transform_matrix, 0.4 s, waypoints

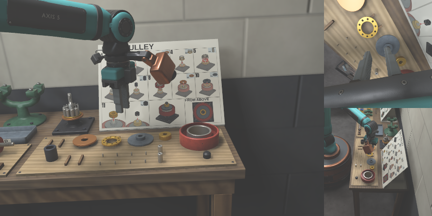R 715 -5 118, 0 1 -100, 94 34 0, 27. Camera 195 -633 418, 69 63 -36, 66 -75 -5
matrix: -0.337 0.941 0.002 0.715 0.941 0.337 0.008 -0.005 0.007 0.005 -1.000 0.118; gripper: 0.027

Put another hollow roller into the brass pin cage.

matrix: -0.520 0.854 0.002 0.725 0.854 0.520 0.000 -0.127 -0.001 0.001 -1.000 0.073
